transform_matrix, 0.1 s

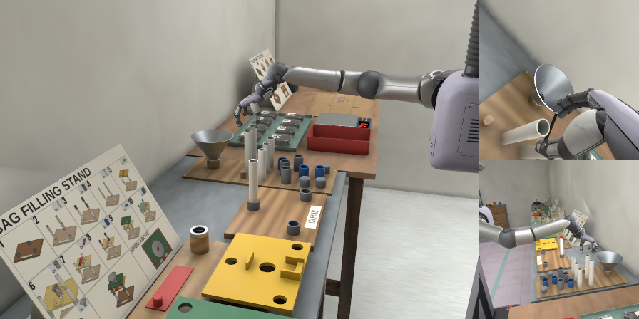R 667 -285 173, 0 -1 -100, 100 -9 0, 45, tips 13 10 105, 20 68 106, 5 68 106, -9 34 55. Base. Camera 262 1096 617, 28 -89 -37, -95 -30 -1
matrix: 0.086 0.996 -0.005 0.667 0.996 -0.086 -0.007 -0.285 -0.007 -0.004 -1.000 0.173; gripper: 0.045; thumb: 0.013 0.010 0.105; index: 0.020 0.068 0.106; middle: 0.005 0.068 0.106; ring: -0.009 0.034 0.055
base: 0.000 0.000 0.000

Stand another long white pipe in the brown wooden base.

matrix: 0.086 0.996 -0.005 0.668 0.996 -0.086 -0.007 -0.285 -0.007 -0.005 -1.000 0.169; gripper: 0.043; thumb: 0.013 0.012 0.105; index: 0.020 0.065 0.106; middle: 0.005 0.066 0.106
